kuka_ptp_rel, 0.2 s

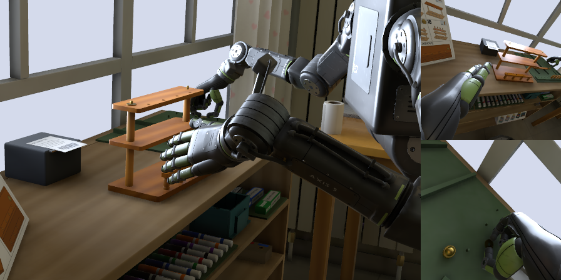R joints 12 56 28 52 60 -66 -39, 391 -712 12, -1 0 -100, 98 -19 -1, 6, tips 18 31 107, 18 61 107, 6 44 69, -10 41 61, -21 40 55. L joints -5 51 11 122 103 -72 21, 336 200 159, -34 -74 -57, -93 37 7, 30, tips 56 -104 74, 27 -144 97, 4 -154 102, -18 -145 98, -40 -123 85. Torso joints 384. Base. Camera 372 1247 469, 0 -97 -26, -100 -1 6

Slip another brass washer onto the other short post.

R: PTP_REL {A1 -1.94, A2 0.77, A3 1.29, A4 4.69, A5 0.51, A6 -2.96, A7 2.17}
R: GRIP(0.0)
R: SET_thumb({thumb_x -1.0, thumb_y -0.5, thumb_z -0.6})
R: SET_middle({middle_x 0.0, middle_y 0.0, middle_z -1.7})
R: SET_ring({ring_x 0.0, ring_y 0.0, ring_z -1.2})
R: SET_little({little_x -0.2, little_y 0.2, little_z -1.3})
L: GRIP(29.7)
